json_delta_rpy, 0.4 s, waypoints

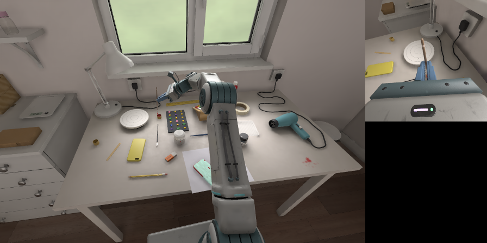R 778 114 895, 25 79 -56, 95 -31 0, 5. Base. Head -11 42. Camera 6 134 1421, 72 -14 -67, -20 -98 0

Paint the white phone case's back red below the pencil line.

{"arm": {"position": {"x": 1.6, "y": 0.0, "z": -15.2}, "rotation": {"roll": 0.1, "pitch": -0.1, "yaw": -0.1}, "grip": 0.00}}
